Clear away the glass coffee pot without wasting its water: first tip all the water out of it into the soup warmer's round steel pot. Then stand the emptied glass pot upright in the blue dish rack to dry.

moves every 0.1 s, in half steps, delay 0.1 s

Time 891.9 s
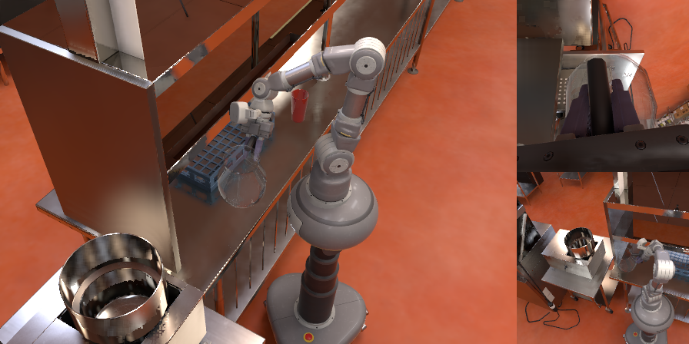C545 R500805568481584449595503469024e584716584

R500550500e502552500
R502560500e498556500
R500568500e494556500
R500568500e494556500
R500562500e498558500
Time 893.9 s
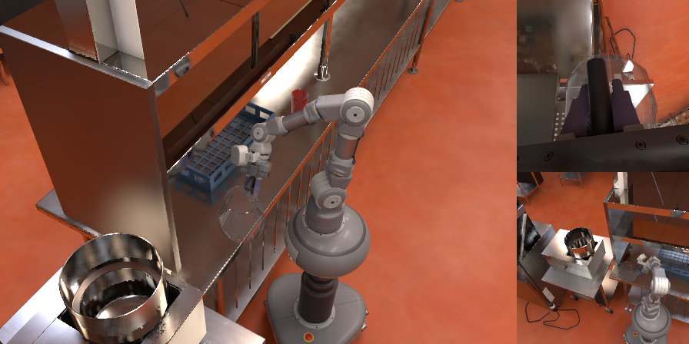C545 R500852568481584449595503469024e583761584

R500556500e502560500
R500558500e502560500
R502554500e504560500
R502548500e508560500
R502538500e510556501
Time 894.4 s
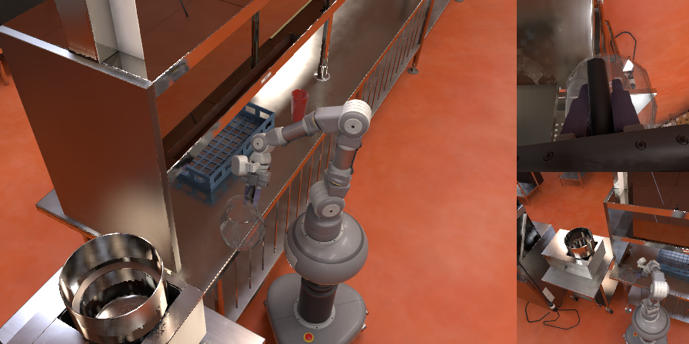C545 R500864568481584449595503469024e583772584

R500526500e508542500
R500514500
hold
hold
R500500500
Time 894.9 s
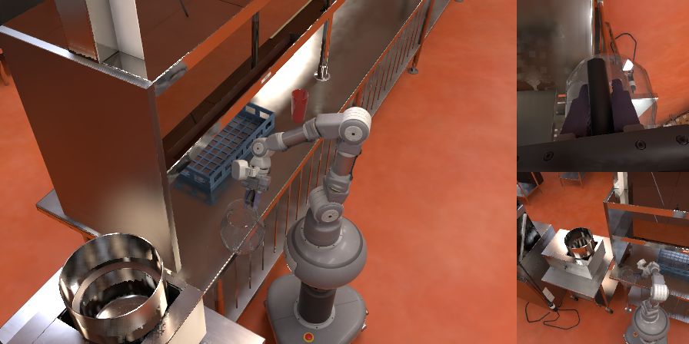C545 R500868568481584449595503469024e585780584

hold
hold
hold
hold
hold
